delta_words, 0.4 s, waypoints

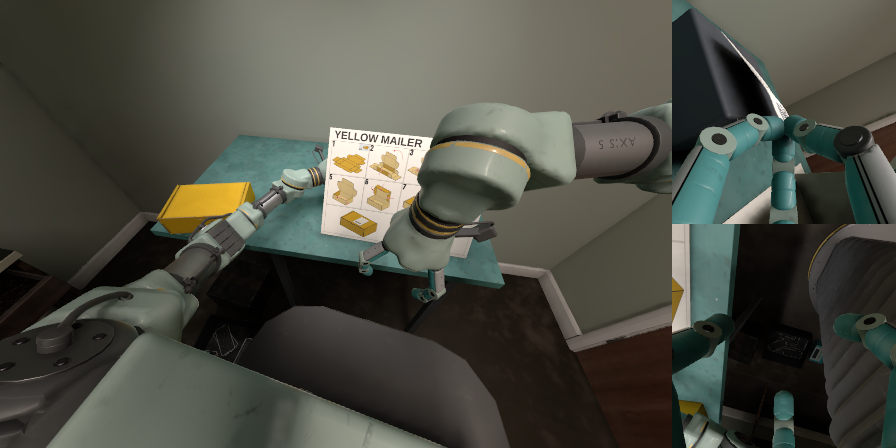R 106 346 199, -6 99 13, -43 9 -90, 84, tips 0 -50 147, 43 25 146, -43 25 146. L 80 439 650, 89 2 45, 1 -100 1, 0, tips 0 8 146, 6 -4 145, -5 -4 146. Base. Head 17 49. Camera 542, 0 76 66, 100 0 0

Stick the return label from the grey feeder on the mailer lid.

R right 0 open 1t500501500i500500500m500500500 L left 36 up 58 away 15 cw 1 open 1t500487492i486509490m514509490 B500500500
